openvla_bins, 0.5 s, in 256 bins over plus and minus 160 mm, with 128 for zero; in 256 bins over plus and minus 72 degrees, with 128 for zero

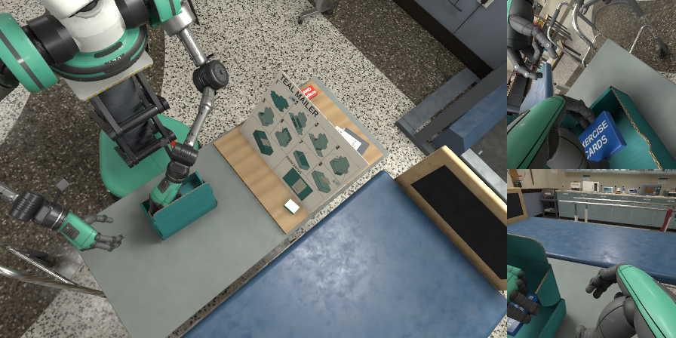R -399 173 930, 44 9 89, 59 72 -36, 49, tips 15 15 124, 24 79 126, 7 79 126, -10 40 66, -21 40 59. L -277 114 1059, 5 56 83, 78 -54 32, 53, tips 15 -11 124, 24 -80 125, 6 -80 125, -10 -43 56, -22 -42 51. Base. Camera 1141, 12 -37 -92

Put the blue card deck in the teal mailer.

128 128 128 128 128 128 131 128 128 128 128 128 128 128 128 128 128 128 128 128 128 128 126 137 149 128 128 128 102 128 128 128 128 128 128 128 128 128 128 128 128 128 128 128 128 128 128
